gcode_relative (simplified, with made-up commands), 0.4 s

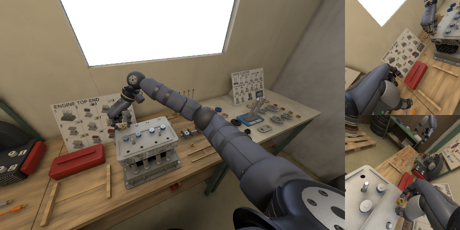R 566 27 250, 0 -1 -100, -7 100 0, 15, tips 15 26 125, 15 67 126, 6 44 74, -10 40 66, -21 39 59. L 470 372 351, -1 0 -100, -91 42 1, 43, tips 15 -7 125, 15 -87 126, 6 -43 74, -10 -40 66, -22 -39 60. Base. Head -23 39. Camera 130 -33 623, 72 -31 -63, -39 -92 0

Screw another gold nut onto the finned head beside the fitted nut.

T1 G91 G1 X-3.3 Y-15.5 Z28.1 A-0.1 B-0.2 C-2.2 S15.3
T2 G91 G1 X0.0 Y0.0 Z0.0 A0.0 B0.0 C0.0 S42.4
